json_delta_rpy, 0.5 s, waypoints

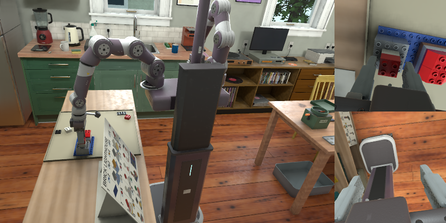R 302 -172 304, 0 0 -100, 0 -100 0, 94. L -50 578 96, 0 1 -100, 100 -9 0, 44. Base. Camera -1124 496 866, 82 -28 -50, -28 -96 8

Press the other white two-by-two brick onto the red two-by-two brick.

{"right": {"position": {"x": 0.3, "y": 1.1, "z": 0.0}}, "left": {"position": {"x": 69.5, "y": 58.8, "z": 22.4}, "rotation": {"roll": -0.1, "pitch": 0.1, "yaw": 11.1}, "grip": 0.50}, "base": {"forward": 0.1, "left": 0.0, "turn_left": 0.0}}
